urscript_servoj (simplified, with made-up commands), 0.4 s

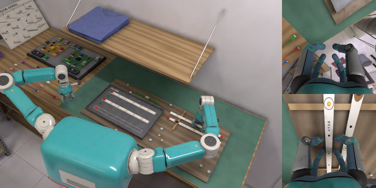R joints 73 78 -61 80 -86 91 76, 518 -471 850, 0 0 -100, -55 84 0, 41, tips 0 -27 123, 27 0 123, 0 27 123, -27 0 123. L joints 113 97 -90 131 -65 88 -35, 335 334 945, -1 0 -100, 0 -100 0, 29, tips 0 21 123, 21 0 123, 0 -21 123, -21 0 123. Torso joints 305. Base. Camera -541 -446 2116, 66 23 -71, 35 -94 3
right: servoj([1.2722, 1.3546, -1.0720, 1.3949, -1.4976, 1.5945, 1.3200])
right: rq_move(173)
right: set_thumb([0.000, -0.027, 0.123])
right: set_index([0.027, 0.000, 0.123])
right: set_middle([0.000, 0.027, 0.123])
right: set_ring([-0.027, 0.000, 0.123])
left: servoj([1.9797, 1.6996, -1.5671, 2.2850, -1.1403, 1.5327, -0.6179])
left: rq_move(197)
left: set_thumb([0.000, 0.021, 0.123])
left: set_index([0.021, 0.000, 0.123])
left: set_middle([0.000, -0.021, 0.123])
left: set_ring([-0.021, 0.000, 0.123])
set_torso([0.305])
set_base([0.000, 0.000, 0.0000])

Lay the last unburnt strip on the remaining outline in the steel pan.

right: servoj([1.2634, 1.3533, -1.0737, 1.3978, -1.5006, 1.5842, 1.3206])
right: rq_move(200)
right: set_thumb([0.000, -0.019, 0.123])
right: set_index([0.020, 0.000, 0.123])
right: set_middle([0.000, 0.020, 0.123])
right: set_ring([-0.020, 0.000, 0.123])
set_base([0.000, 0.000, -0.0002])
